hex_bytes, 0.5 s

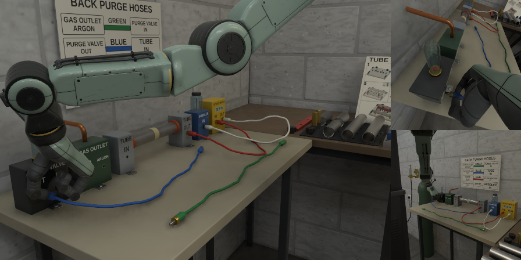R -301 314 651, -43 90 -4, 63 33 71, 1, tips 22 41 128, 24 69 131, 8 54 75, -14 52 68. Base. Camera 1207, 0 25 97, 100 1 0

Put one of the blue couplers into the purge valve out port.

8557D87E7800800800FFF7F979B8337F08558308008008008008007F2800800800
